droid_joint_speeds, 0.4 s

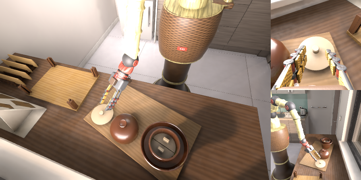R joints 29 41 50 76 1 -35 0, 655 -344 889, 65 -37 -67, -49 -87 0, 50. Torso joints 416. Base. Camera 948 -37 1536, -53 -22 -82, -30 95 -7

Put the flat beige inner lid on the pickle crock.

[0.01, 0.26, -0.10, -0.26, -0.03, 0.09, 0.01, 0.62, 0.000, 0.000, 0.000, 0.000]
